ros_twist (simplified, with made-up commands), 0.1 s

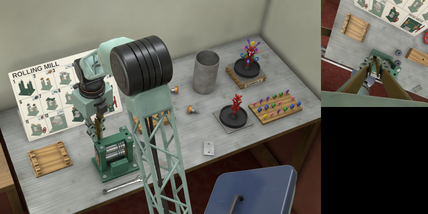R 32 -626 184, 0 0 -100, -97 -25 0, 12. Base. Camera 411 469 1611, -34 -58 -74, -88 47 4

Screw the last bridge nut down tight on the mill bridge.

twist: {linear: {x: -0.003, y: -0.002, z: -0.001}, angular: {x: -0.03, y: -0.01, z: -1.51}}
gripper: {position: 0.000}
cmd_vel: {linear: {x: 0.000, y: 0.000}, angular: {z: 0.00}}
